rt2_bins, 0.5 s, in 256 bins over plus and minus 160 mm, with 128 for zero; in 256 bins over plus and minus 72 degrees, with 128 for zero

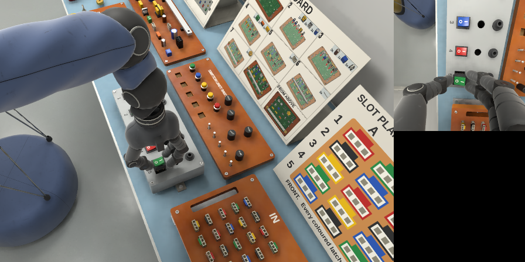R 517 -683 88, 0 1 -100, 99 -12 0, 27, tips 0 -25 176, 15 25 178, -15 24 178. Base. Camera 393 -1055 779, 30 48 -83, 85 -52 1

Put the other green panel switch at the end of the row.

0 128 128 125 128 128 130 235 128 128 128 128 128 128 128 128 128 128 128 128
